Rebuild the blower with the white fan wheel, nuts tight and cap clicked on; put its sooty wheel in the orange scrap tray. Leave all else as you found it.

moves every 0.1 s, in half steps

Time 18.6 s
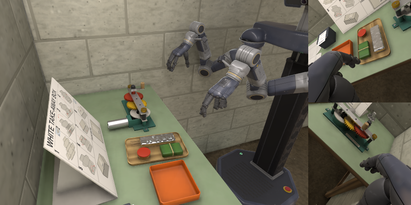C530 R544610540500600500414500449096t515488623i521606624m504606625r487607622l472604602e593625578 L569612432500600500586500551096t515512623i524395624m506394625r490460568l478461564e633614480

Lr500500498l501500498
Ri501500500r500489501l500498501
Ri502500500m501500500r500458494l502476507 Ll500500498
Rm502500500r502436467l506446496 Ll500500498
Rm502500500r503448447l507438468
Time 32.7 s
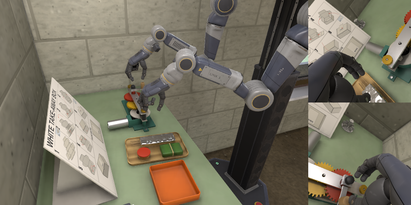C530 R486607495503600501402503481036t515521624i524572625m506573625r490540566l479539560e574596514 L506610431500600500599500489036t515479624i524428626m507428625r490460566l478461559e602591422

R503514498501474494500
R504512499502478496500
R504508499500484497500
R504508499499490498500
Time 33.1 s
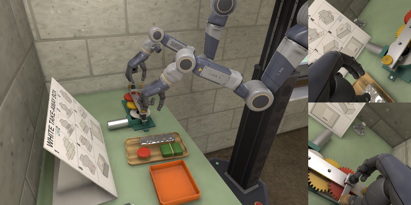C530 R487609495506600502406506466036t515521624i524572625m506573625r490540566l479539560e573596515 L506610431500600500599500489036t515479624i524428626m507428625r490460566l478461559e602591422

R503512500
R503512500
R503508500
R504504499501500504500
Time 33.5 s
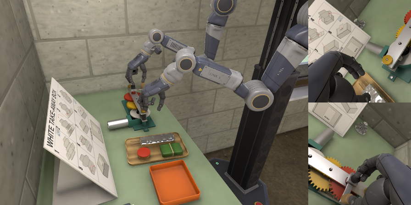C530 R487611495506600502406506465037t515521624i524572625m506573625r490540566l479539560e574596515 L506610431500600500599500489036t515479624i524428626m507428625r490460566l478461559e602591422

R504504499499500508500
R506506501495500514500
R504502502493504518500t500503500i500498500m500497500
R502490499496512508500t500505500m500499500
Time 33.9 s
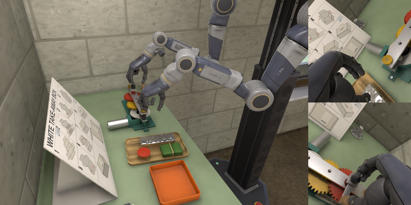C530 R487612495496600499405496468034t515522624i524571625m506571625r490540566l479539560e580597514 L506610431500600500599500489036t515479624i524428626m507428625r490460566l478461559e602591422

R495480496500520497500t501510498i500496499m500497499r500500497l500500498
R491482494501528494500t501514497i499493499m500494499l501500497
R491492494500536497500t500498500i500500501m500499500r500500501l500500501
R492498496502538499500i500502501m500501501r500500502l500500502
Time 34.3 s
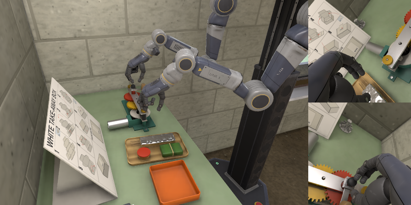C530 R485610494499600499401499490022t516530623i523567625m506568624r490540565l479539559e577597514 L506611431500600500599500489036t515479624i524428626m507428625r490460566l478461559e602591423

R492498496502538499500l500500502
R491498494500538500500
R491498494500538500500
R491498494500536500500
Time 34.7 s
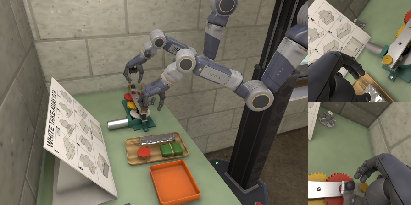C530 R482610493500600500402500518031t515524624i523569626m506570625r490540566l479539560e573596513 L506610431500600500599500489036t515479624i524428626m507428625r490460566l478461559e602591423

R492498496500534500500
R495498496500528500500
R498498497500520500500
hold
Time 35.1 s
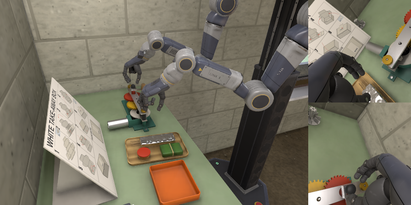C530 R481609493500600500407500536031t515524624i523569626m506570625r490540566l479539560e569596512 L506610431500600500599500489036t515479624i524428626m507428625r490460566l478461559e602591422

hold
R503498500500500500500
hold
R503502500
R503516500
R504530499t500504500i500495499m500496500
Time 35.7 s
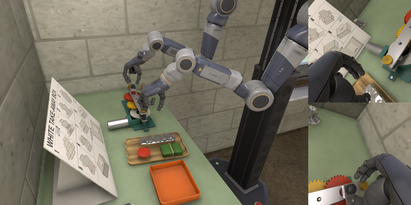C530 R481611493500600500407500536031t515524624i523569626m506570625r490540566l479539560e570596512 L506610431500600500599500489036t515479624i524428626m507428625r490460566l478461559e602591423

R504528499t500511500i500489499m500489500
R503518500t500503500i500498500m500499500
R503508500t500501500i500499500m500498500
Rt500499500i500501500m500499500
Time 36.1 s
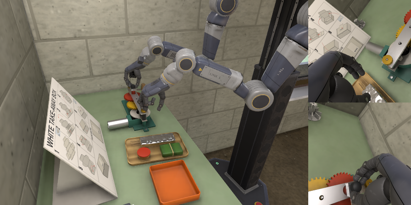C530 R481616493500600500407500536021t515529624i523564625m506565625r490540566l479539560e572596512 L506610431500600500599500489036t515479624i524428626m507428625r490460566l478461559e602591423

Rt500506499i500496499m500494499r500500499l500500499
Rt501512497i499493499m500493498r500500497l501500497
Rt501514496i499493498m500493497
Rr500500497
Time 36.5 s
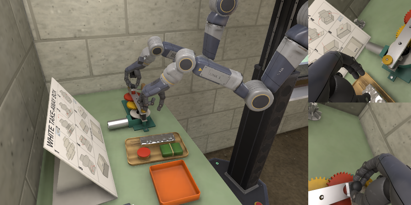C530 R481616493500600500407500536015t515532624i523562625m506561625r490540564l479539557e572596512 L506610431500600500599500489036t515479624i524428626m507428625r490460566l478461559e602591422

R503496500i499493498m500494498r500500497l501500497
R503490500
R500480503r500500497
R488466517r500500497l500500498
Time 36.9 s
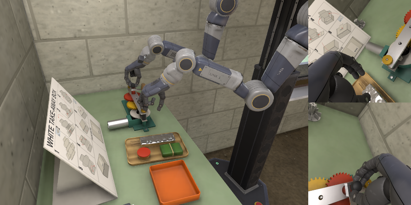C530 R481614493500600500407500536014t515532624i523562625m506561625r490540561l480539555e571596512 L506610431500600500599500489036t515479624i524428626m507428625r490460566l478461559e602591422

R474458535
R461482558
R449514574r500501498l500501498
R443534581
